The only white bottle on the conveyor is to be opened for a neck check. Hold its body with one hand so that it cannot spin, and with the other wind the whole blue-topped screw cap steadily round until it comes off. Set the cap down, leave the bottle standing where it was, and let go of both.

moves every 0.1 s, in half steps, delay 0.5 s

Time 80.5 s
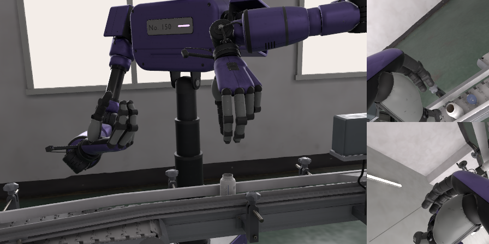C512 R440548568534406496572529436069t526534718i541629719m511630719r483570616l463568604e399597718 L532570542500600500484500599066t526464718i542372719m511372719r483430616l463431604e650481573

hold
hold
hold
hold
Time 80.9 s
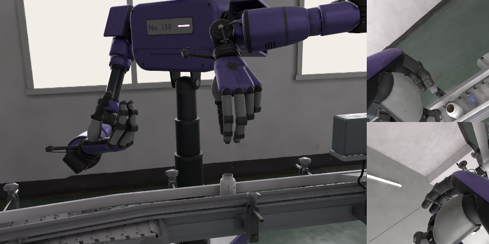C512 R440548568534406496572529436069t526534718i541629719m511630719r483570616l463568604e399597718 L532570542500600500484500599066t526464718i542372719m511372719r483430616l463431604e650481573

hold
hold
hold
hold
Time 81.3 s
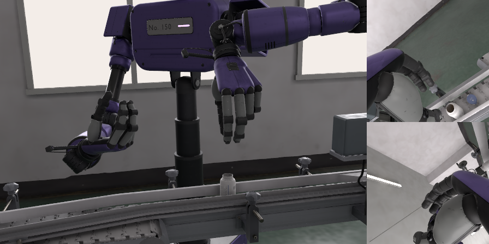C512 R440548568534406496572529436069t526534718i541629719m511630719r483570616l463568604e399597718 L532570542500600500484500599066t526464718i542372719m511372719r483430616l463431604e650481573

done
